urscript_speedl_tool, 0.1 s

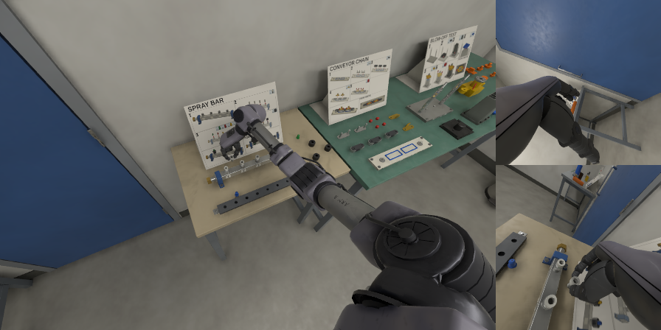R -72 704 519, 3 100 -7, -99 2 -16, 4, tips 14 33 124, 22 60 126, 5 44 63, -12 43 56, -28 40 51. L -501 725 -164, -66 72 -18, 66 45 -61, 96, tips 15 12 123, 26 -105 124, 5 -106 125, -16 -106 122, -40 -102 103. Base. Head -53 56. Camera 1655, 0 83 56, 100 0 0

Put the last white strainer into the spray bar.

speedl(in_tool([-0.024, -0.151, -0.101, -0.11, 0.06, 1.61]), a=5) # right
rq_move(254) # right
set_thumb([0.000, 0.000, 0.000]) # right
set_index([0.000, 0.000, 0.000]) # right
set_middle([0.000, 0.000, 0.000]) # right
set_ring([0.000, 0.000, 0.000]) # right
set_little([0.000, 0.000, 0.000]) # right
speedl(in_tool([0.000, 0.000, 0.000, 0.00, 0.00, 0.00]), a=5) # left
rq_move(0) # left
set_thumb([0.000, 0.000, 0.000]) # left
set_index([0.000, 0.000, 0.000]) # left
set_middle([0.000, 0.000, 0.000]) # left
set_ring([0.000, 0.000, 0.000]) # left
set_little([0.000, 0.000, 0.000]) # left
set_base([0.000, 0.000, 0.00])
set_head([0.00, 0.00])
